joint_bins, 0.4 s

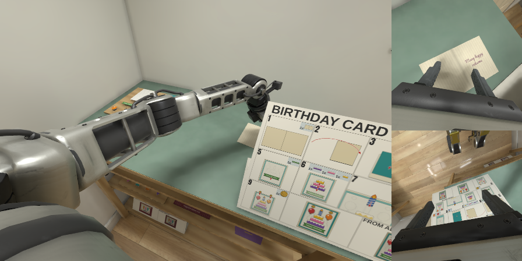R joints 138 46 -99 118 -49 98 -108, 302 -160 1205, 0 0 -100, 0 100 0, 110. L joints 69 11 -65 49 -113 60 -10, 663 46 921, 39 -36 -85, -66 -75 1, 70. Torso joints 446. Base. Head 30 42. Camera 112 42 1326, 64 37 -67, 50 -86 0

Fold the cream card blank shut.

128 128 128 128 128 128 128 255 128 123 127 119 128 124 125 163 128 128 128 128 128 128
